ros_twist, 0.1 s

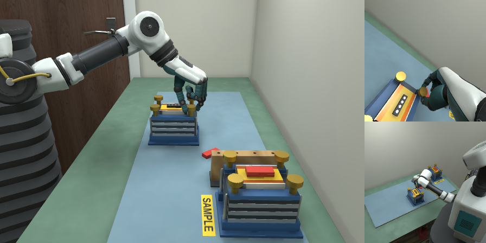R 475 -346 118, 0 -1 -100, 86 -50 0, 7, tips 8 31 124, 19 63 125, 7 44 69, -10 42 62, -21 41 56. Base. Camera 120 -961 398, 43 80 -41, 88 -47 -1

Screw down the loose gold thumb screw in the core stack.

twist: {linear: {x: 0.000, y: 0.000, z: 0.000}, angular: {x: 0.00, y: 0.00, z: 0.00}}
gripper: {position: 0.000}
thumb: {thumb_x: -0.020, thumb_y: -0.083, thumb_z: 0.024}
index: {index_x: -0.018, index_y: 0.079, index_z: 0.028}
middle: {middle_x: 0.000, middle_y: 0.000, middle_z: 0.000}
ring: {ring_x: 0.000, ring_y: 0.000, ring_z: 0.000}
little: {little_x: 0.000, little_y: 0.000, little_z: 0.000}
cmd_vel: {linear: {x: 0.000, y: 0.000}, angular: {z: 0.00}}
